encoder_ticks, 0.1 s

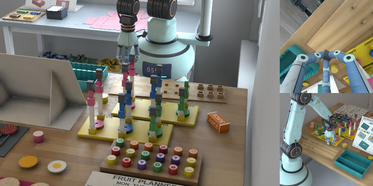R joints 13 8 130 3 35 -35, 338 -81 119, 1 -1 -100, 94 34 1, 13, tips 0 -15 145, 14 7 146, -13 6 146. Torso joints 291. Base. Camera 1990 338 862, -87 -19 -46, -22 98 1
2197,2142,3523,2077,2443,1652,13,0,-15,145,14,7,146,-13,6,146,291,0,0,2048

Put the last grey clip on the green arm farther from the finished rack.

2122,2130,3480,2070,2494,1590,0,0,-8,142,3,2,140,-1,1,140,291,0,0,2048
